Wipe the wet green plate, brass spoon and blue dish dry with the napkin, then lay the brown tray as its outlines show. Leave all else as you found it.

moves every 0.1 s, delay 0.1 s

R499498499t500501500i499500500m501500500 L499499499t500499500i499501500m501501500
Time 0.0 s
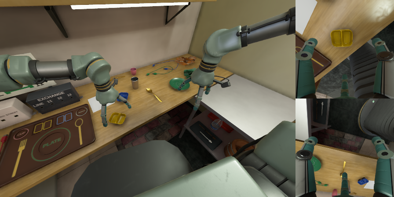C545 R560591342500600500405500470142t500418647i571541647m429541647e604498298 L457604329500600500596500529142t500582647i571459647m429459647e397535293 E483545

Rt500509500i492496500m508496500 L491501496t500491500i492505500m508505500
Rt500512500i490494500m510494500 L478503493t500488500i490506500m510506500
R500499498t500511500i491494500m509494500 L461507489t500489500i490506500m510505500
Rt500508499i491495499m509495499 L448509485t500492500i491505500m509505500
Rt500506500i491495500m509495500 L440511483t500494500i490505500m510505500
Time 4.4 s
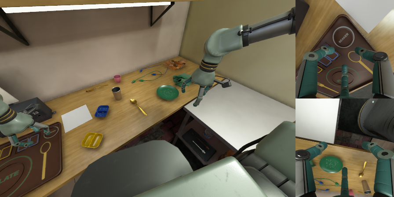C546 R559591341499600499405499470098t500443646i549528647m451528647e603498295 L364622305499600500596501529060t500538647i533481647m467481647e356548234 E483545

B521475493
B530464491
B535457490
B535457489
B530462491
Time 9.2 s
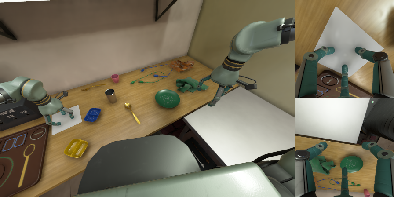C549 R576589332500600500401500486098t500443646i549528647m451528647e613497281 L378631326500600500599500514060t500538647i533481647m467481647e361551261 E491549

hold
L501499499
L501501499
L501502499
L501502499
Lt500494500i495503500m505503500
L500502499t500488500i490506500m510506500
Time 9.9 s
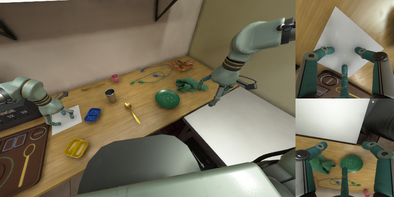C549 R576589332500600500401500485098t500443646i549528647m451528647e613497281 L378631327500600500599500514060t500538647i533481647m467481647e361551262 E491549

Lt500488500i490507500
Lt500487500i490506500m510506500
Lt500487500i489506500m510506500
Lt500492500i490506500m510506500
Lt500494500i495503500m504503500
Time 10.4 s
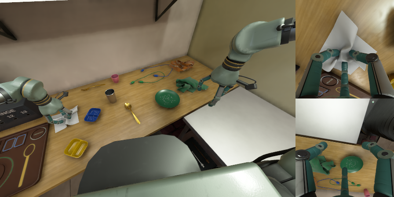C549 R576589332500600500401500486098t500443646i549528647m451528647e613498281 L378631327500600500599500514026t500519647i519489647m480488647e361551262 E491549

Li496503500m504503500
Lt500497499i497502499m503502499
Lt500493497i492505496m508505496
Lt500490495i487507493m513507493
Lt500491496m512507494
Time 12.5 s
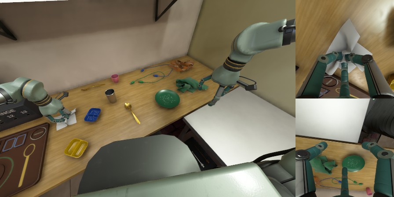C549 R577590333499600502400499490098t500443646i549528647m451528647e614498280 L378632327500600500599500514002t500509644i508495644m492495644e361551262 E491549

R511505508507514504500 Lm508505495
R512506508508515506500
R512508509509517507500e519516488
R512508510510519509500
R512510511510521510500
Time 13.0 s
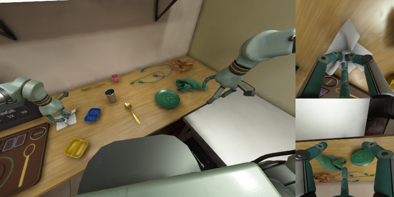C549 R583594338492598516402490515098t500443646i549528647m451528647e622504275 L378632327500600500599500514002t500509644i508495644m492495644e361551262 E491549

R511510511510522512500
R508511511510522514500
R505512511511522517500e522529486
R502513511511523520500e523534486
R497513511510522523500
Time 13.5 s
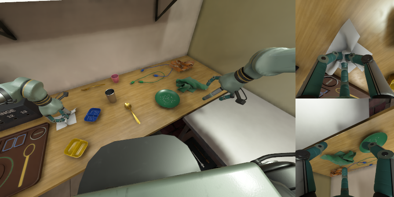C549 R586599344480591537417464544098t500443646i549528647m451528647e632516267 L378632327500600500599500514002t500509645i508495644m492495644e361551262 E491549

R492512510509521525500
R485510509508519527500
R479507508507517530500e516541490
R472503507507514532500e514543492
R467498506506511534500e511545495
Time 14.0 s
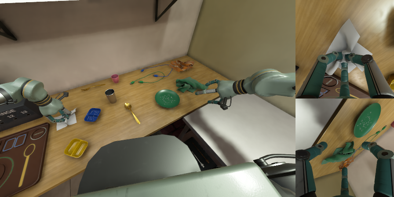C549 R580604350459571557457430557098t500443646i549528647m451528647e640534262 L378632327500600500599500514002t500509644i508495644m492495644e361552262 E491549

R461492504506507535500e508546499
R457485503506502535500
R454478500506498535500
R453471497507494534500
R452466492507490532500
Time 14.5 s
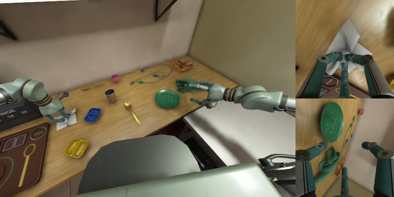C549 R561597352433535565505415552098t500443646i549528647m451528647e642554263 L378632327500600500599500514002t500509645i508495644m492495644e361552262 E491549

R452462487508486529500
R452459481508481526500
R454459476508478523500
R456462470508475519500
R458465465508473516500
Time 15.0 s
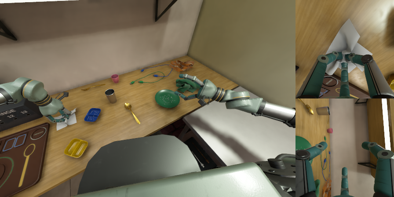C549 R539579345411494546530417547098t500443646i549528647m451528647e639569270 L378632327500600500599500514002t500509645i508495644m492495644e361551262 E491549

R460470461508471512500e486524527
R462477457507469508500e484522529
R465485454507468503500e482519531
R468492452506468498500e480513533
R472500452506468493500e480510533
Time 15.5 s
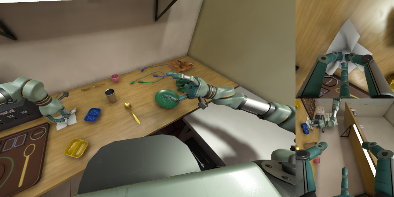C549 R521567325403478499519415550098t500443646i549528647m451528647e632578283 L378632327500600500599500514002t500509645i508495644m492495644e361551262 E491549

R476507455506469489500e478506535
R480515459506470485500e478502535
R484520463506472480500e477498535
R488525469507475476500e476495534
R491528476508479474500e474492534
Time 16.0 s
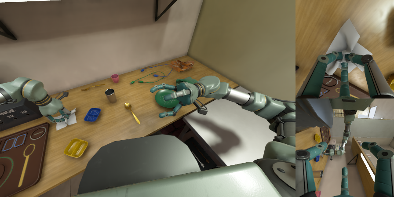C549 R512572306410496457482412544098t500443646i549528647m451528647e625579295 L378632327500600500599500514002t500509645i508495644m492495644e361551262 E491549

R494530483509483472500e475489532
R498531490510486470500e475486531
R500530497511490469500e475484529
R502529504512493469500e476481527
R504526510513497469500e475481525
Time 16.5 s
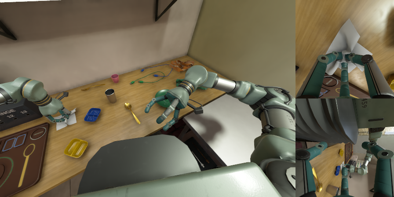C549 R510587298433539437436427522098t500442646i549528647m451528647e614574309 L378632327500600500599500514002t500509645i508495644m492495644e361551262 E491549

R505523515514500470500e475480523
R506519519514503472500e477479520
R506515522515505474500e478478518
R506511524515507475500e477479517
R506507525515508477500
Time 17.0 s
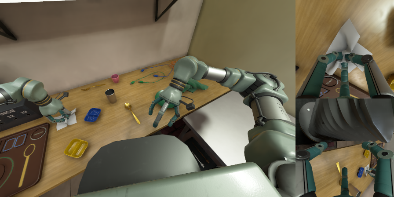C549 R513600307463579451408463511098t500443646i549528647m451528647e602563321 L378632327500600500599500514002t500509645i508495644m492495644e361551261 E491549

R505504525515509479500
R505501525515510482500e482477512
R504498524515510484500e482482510
R504496523514510487500e486484507
R504495521513509488500e487483506
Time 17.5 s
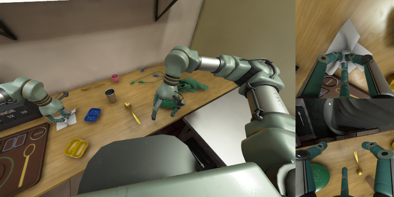C549 R516602319485596476403490520098t500443646i549528647m451528647e594554325 L378632327500600500599500514002t500509645i508495644m492495644e361551261 E491549

R504495519512509490500e488485505
R503492516511508492500e490487504
R502492514510507493500e489488504
R502495511508506495500
R501495509506505496500
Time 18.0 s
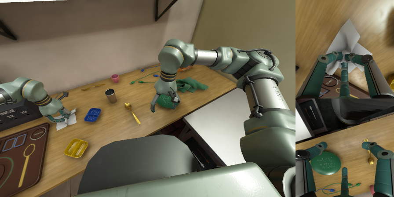C549 R518600328497600494405499532098t500443646i549528647m451528647e589548327 L378632327500600500599500514002t500509645i508495644m492495644e361551261 E491549

R501496506505504497500
R501497503
hold
hold
hold
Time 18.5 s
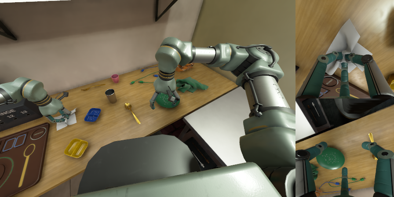C549 R519599331500600500407500536098t500443646i549528647m451528647e588546328 L378632327500600500599500514002t500509645i508495644m492495644e361551261 E491549

R496500499502493500500t500506500i496498500m504498500 L500490498t500494497i492505495m507505496
R491501498504484501500 L502478499t500495498i494504497m505504497
R486502498506474501500 L512465502500497500500t500496499i495503498m504503498
R484502497507468501500t500503500i496498500m504498500 L524460505500495499500t500497499i496503498m503502499
R482503497508465501500t500502500i496498500m504498500 L539467508499492498500
R482504498508464501500t500504500i496498500m504498500 L549479510499491498500i496503498
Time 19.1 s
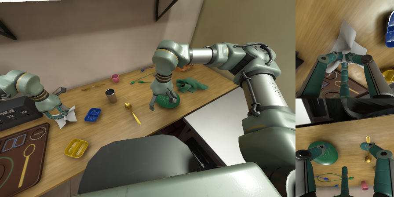C549 R513600330498600507400498504087t500449646i545526647m455526647e584544329 L384621328501600500598499518003t500509645i508495645m492495644e362546263 E491549

R481504498508464501500t500505500i496498500m504498500 L556490512499491498500m502502499
R481503499509464501500t500505500i496497500m504497500 L557496512499492498500i497502499
R481503498509463501500t500505500i496497500m504497500 L557499512500492498500
R481503498509463501500t500505500i496497500m504497500 L554500511500491498500t500498499
R482503498508464501500t500505500i495498500m505498500 L544502509500491497500
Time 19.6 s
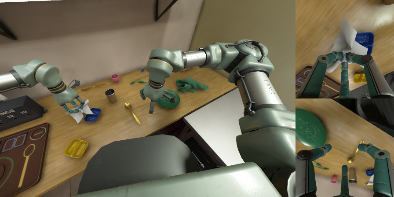C549 R504602330490598517415500448074t500455646i539522647m461522647e579543330 L408617333504600499595497532003t500509645i508495645m492495645e369546276 E491549

R482503498508464501500t500505500i495498500m505498500 L531503506499492497500m502501499
R481503498508464501500t500505500i495498500m505498500 L516503503500495498500
R481504498508464501500t500505500i495497500m505497500 L506500501500497499500
R481504498508464501500t500505500i495497500m505497500 L501499499
R481503499508463502500t500505500i495497500m505497500e498503501 L501499499500500500500
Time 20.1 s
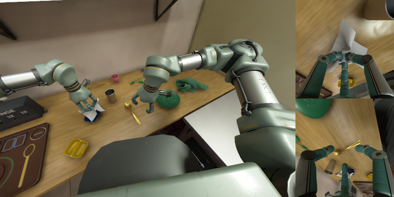C549 R494604330477595520457509410059t500463646i533519647m467519647e576543331 L419619335507600499591494541003t500510645i508495645m492495645e372547281 E491549

R481503499509463502500t500505500i495497500m505497500e498502501 L501499499
R482503499509464502500t500505500i495497500m505497500e498503501
R482503499509464501500t500504500i495497500m505497500e494502501
R481503499508464501500t500504500i495497500m505497500
R481503499508463501500t500504501i495497500m505497500
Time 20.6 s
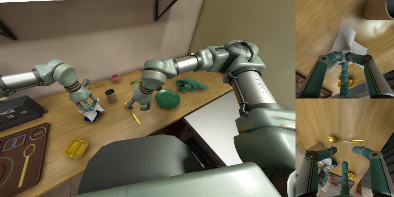C549 R486605330466593516508520402045t500470646i526516647m474516647e575544331 L419619335507600499591494540003t500510645i508495645m492495645e372547281 E491549

R481503499508463501500t500504501i495497500m505497500
R481503499509464501500t500505500i495497500m505497500
R481503499510464501500t500506500i495497500m505497500
R481503499514466500500t500506500i495497500m505497500
R481503498519468500500t500506500i495497500m505497500
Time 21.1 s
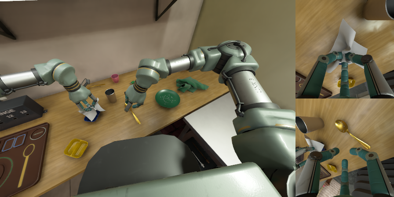C549 R475607329458591506563534430028t500477647i519511647m481511647e569544333 L419618335507600499591494540003t500510645i508495645m492495645e372547281 E491549

R481503498523470500500t500506500i495497500m505497500
R481504497524471500500t500506500i495497500m505497500
R481503498524471499500t500506500i495497500m505497500e479490501
R482503498523471499500t500506499i495497499m505497499e479490500
R482503498523471499500t500506499i495497499m505497499e481491500
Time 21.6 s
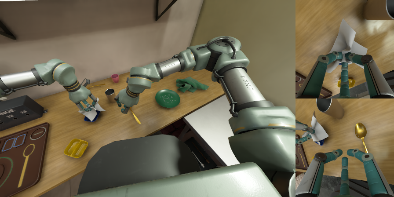C549 R466610329454587516586548482011t500486647i512507647m488507647e559540333 L419619335507600499591494540003t500510645i508495645m492495645e372547281 E491549

R482504498523471500500t500506500i495497500m505497500e481494499
R481504498523471500500i496497500m504497500
R481503498523471500500t500504500i496497500m504497500
R481503498523471499500t500503499i496498498m504498498
R482504498523471499500t500505498i494496497m506496497
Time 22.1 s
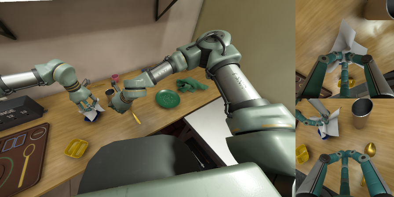C549 R457612329445580524581543540000t500492647i507504648m493504648e551537333 L419619335507600499591494540003t500510645i508495645m492495645e372547281 E491549

R482504498523471500500
R482503499523471500500
R482503499523470500500e485498498
R482503499523470499500i494497497e487502499
R481503498523471500500e493514502
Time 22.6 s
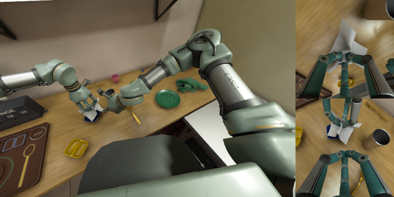C549 R448613329436573524555522580000t500493647i507504647m493504647e545537332 L419619335507600499591494540003t500510645i508495645m492495645e373547281 E491549

R481504499523471500500e498524504
R481504499523471500500e499526504
R482504500524471499500e496520502
R482503499523471500500e495518501 Le502499503
R482503499522472500500e492513500
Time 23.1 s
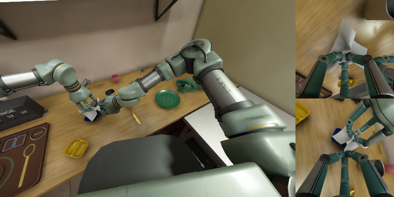C549 R438616329426566516507483598000t500493647i506504647m493504647e542546333 L419618335507600499591494540003t500510645i508495645m492495645e373547281 E491549

R485501499519476500500e493509500
R489501499514482500500t500506497i493496496m507496496e491503499
R495500499508490500500
hold
hold
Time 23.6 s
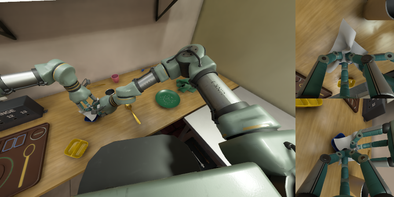C549 R432617329423563509479462590000t500493647i506504647m494504647e540548333 L419619335507600499591494540003t500510645i508495645m492495645e373547281 E491549

R501498499
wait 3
R495505500 L502508499
R489511500 L502517499
R487517500 L502524499
R489518500e490524499 L501523500
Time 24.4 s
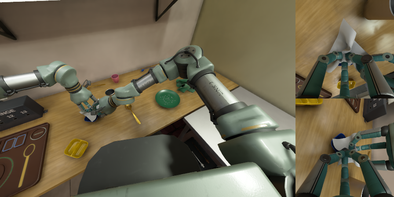C549 R430619329423563509478461590000t500493647i506504647m494504647e537550333 L419622335507600499591494540003t500510645i508495645m492495645e373548282 E491549

R494516499e495524499 L501518499
R499512499 L501513499
R502508499
R502507499 L501503498
R501505499
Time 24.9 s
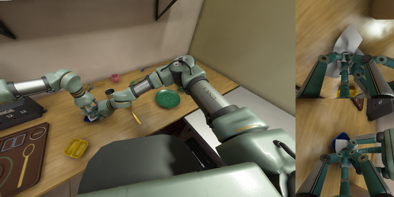C549 R427625329423563508478461590000t500494647i506504647m494504647e535558333 L419629336507600499591494540003t500510646i509495645m492495644e373552283 E491549

hold
hold
hold
L499502498
L495503498
hold
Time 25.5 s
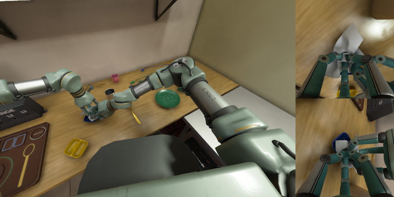C549 R426626329422562508479461590000t500494646i506505647m494505647e535559333 L419629336507600499591494540003t500510646i509496645m492496644e373552283 E491549

L506503497
L512503496
L500503497
R502503501 L489502498
L499503497
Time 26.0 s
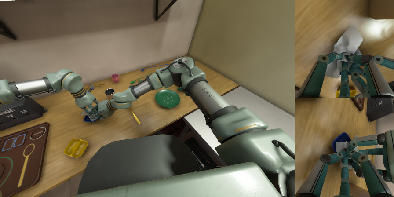C549 R426626329422562508478461590000t500495646i506505647m494504647e535559333 L419629336507600499591494540003t500511646i509496645m493497644e373552283 E491549

L510503496
L501504497
L490503498
L499503496
L510503495
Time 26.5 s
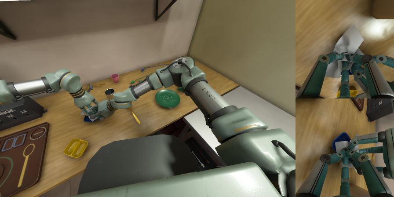C549 R426626329422562508478461590000t500494646i506505647m494505647e535559333 L418629336507600499591494540003t500511646i509497645m493497644e372552282 E491549

L501504497
L490503498
L499503497
L510503495
L501504497
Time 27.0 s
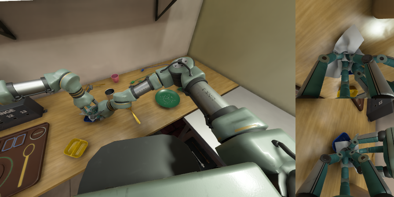C549 R426626329422562508478461590000t500495646i506505647m494504647e535559333 L419629336507600499591494540003t500511646i509496645m494497643e372553282 E491549

L490503498
L499503497
L510503496
L502503497
L491503498
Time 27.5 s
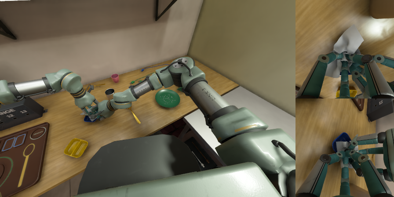C549 R427626329422563508478461590000t500494647i507504647m494505647e535559333 L420629336507600499591494540003t500511646i510496645m494496643e373553283 E491549

L499503497
L510503496
L501504497
L490503498
L499503497
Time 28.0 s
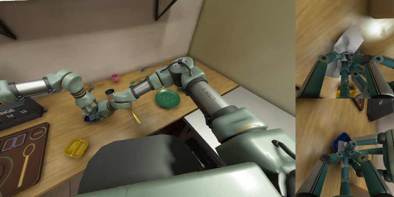C549 R426626329422562508478461590000t500494647i507504647m494505647e535559333 L419629336507600499591494540002t500511646i509497645m494497643e372553282 E491549

L511504496
L504504497
L492503498
L492503497
L499504496
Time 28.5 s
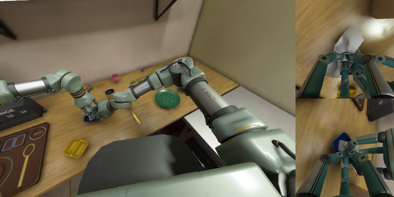C549 R426626329422562508478461590000t500494647i507504647m494505647e535559333 L418629336507600499591494540002t500511646i509497645m494497643e372553282 E491549

L503504497
L503504497
hold
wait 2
R502495501
R502488501 L502502497
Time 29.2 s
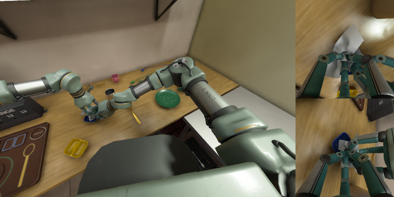C549 R427626329422563508478461590000t500494646i507504647m495504647e535558333 L419629336506600500591494540003t500511646i509496645m494496643e373553283 E491549

R502488500 L502493496
R501492498 L502483495500498500500
L501478494500491500500
L501481492499482500500t500498499i498500499m499500501
L501489489498473500500
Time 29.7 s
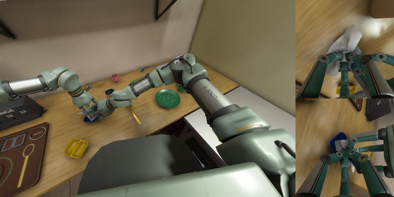C549 R427623329423563509479461590000t500494647i507504647m494504647e536555333 L419624334507600499589494546003t500510646i509495645m493495644e372550280 E491549

L500493489497468500500
L500496487497465500500i498501499
L500498486497464500500
L500499485498464501500
L500500486497464501500
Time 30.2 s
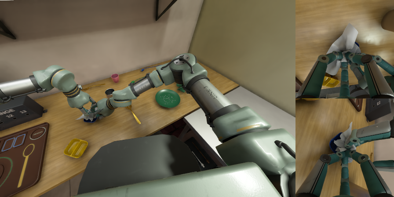C549 R427623329423563509479461590000t500494647i507504647m494504647e536555333 L419622329507600499558497581004t500510646i509495645m492495645e370551277 E491549

L500501489498467501500
L501504491498470500500
L501510493499480500500
L501517495499490500500
R501502499 L501518496
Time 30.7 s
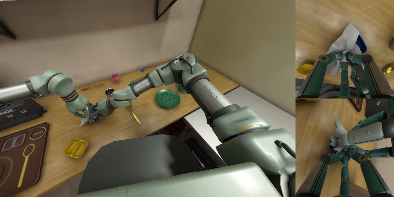C549 R427623329423563509479461590000t500494647i507504647m494504647e536555333 L419625325507600499512500599004t500510646i509495645m492495645e367556274 E491549

R501506499 L501515498
R501509499 L501508499
R501509499
R501506499
hold
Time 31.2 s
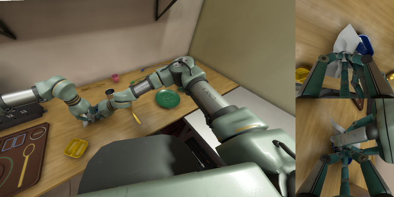C549 R427626329423563509479461590000t500494646i507504647m495505647e535559333 L418629324507600499511500599003t500509645i509495645m492495645e367558274 E491549

R501503500
Li498501499m501501499
Lt500498499i497501499m502501499
hold
L498502500
L494503500
L497503500
L509503499
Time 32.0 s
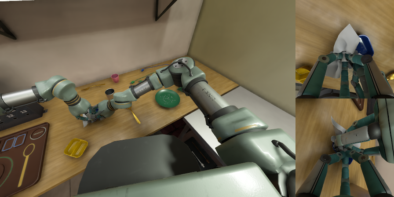C549 R426626330422562509479461590000t500495646i507505648m495505647e535559333 L417629325507600499511500599003t500509645i508495645m491495645e367558274 E491549

hold
L496502500t500498499
L490502501
L503502500
L510503499
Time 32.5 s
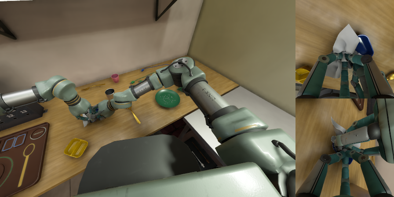C549 R426626330422562509479461590000t500495646i507505648m495505647e535559333 L417629325507600499511500599003t500509645i508495645m491495645e367558274 E491549

L497503500
L490502501
L503503500
L510503499
L498503500
